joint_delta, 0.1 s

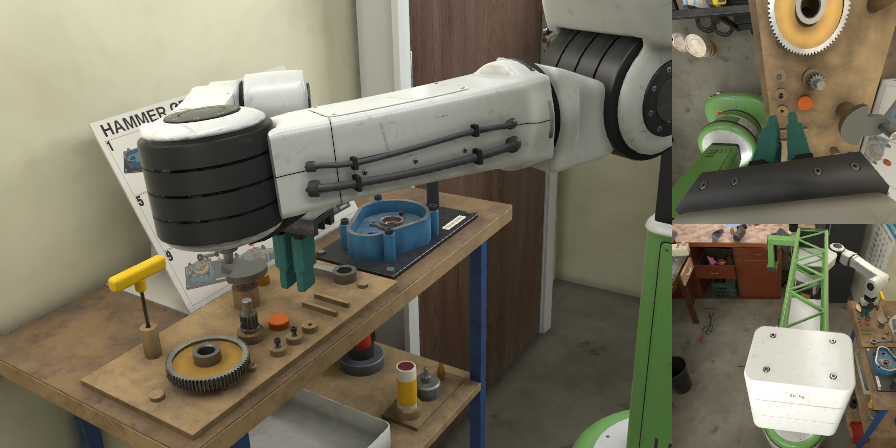R joints 18 89 96 118 -87 -85 30, 416 -359 950, 0 0 -100, 24 -97 0, 14. Torso joints 412. Base. Camera 983 283 1376, -65 -65 -38, -68 73 -7

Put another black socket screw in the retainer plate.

R468492514501515508525500 B500500500
